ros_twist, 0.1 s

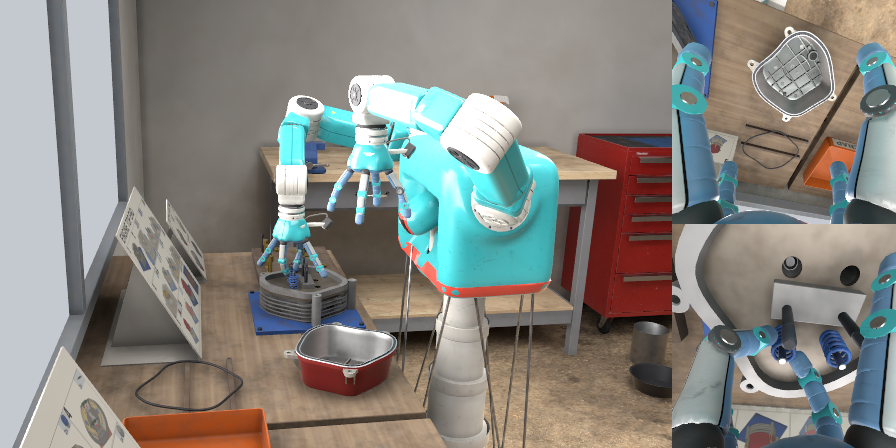R 407 -63 919, -1 1 -100, 60 80 0, 18, tips 0 -16 123, 85 0 118, 0 15 123, -85 0 118. L 299 240 1140, -1 1 -100, -90 43 1, 126, tips 0 73 123, 73 0 123, 0 -73 123, -73 0 123. Base. Camera 600 1528 1469, -18 -95 -26, -98 17 3

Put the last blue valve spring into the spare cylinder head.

right_twist: {linear: {x: 0.000, y: 0.000, z: 0.000}, angular: {x: 0.00, y: 0.00, z: 0.00}}
right_gripper: {position: 0.024}
right_thumb: {thumb_x: 0.000, thumb_y: 0.000, thumb_z: 0.000}
right_index: {index_x: 0.000, index_y: 0.000, index_z: 0.000}
right_middle: {middle_x: 0.000, middle_y: 0.000, middle_z: 0.000}
right_ring: {ring_x: 0.000, ring_y: 0.000, ring_z: 0.000}
left_twist: {linear: {x: 0.000, y: 0.000, z: 0.000}, angular: {x: 0.00, y: 0.00, z: 0.00}}
left_gripper: {position: 0.126}
left_thumb: {thumb_x: 0.000, thumb_y: 0.000, thumb_z: 0.000}
left_index: {index_x: 0.000, index_y: 0.000, index_z: 0.000}
left_middle: {middle_x: 0.000, middle_y: 0.000, middle_z: 0.000}
left_ring: {ring_x: 0.000, ring_y: 0.000, ring_z: 0.000}
cmd_vel: {linear: {x: 0.000, y: 0.000}, angular: {z: 0.00}}
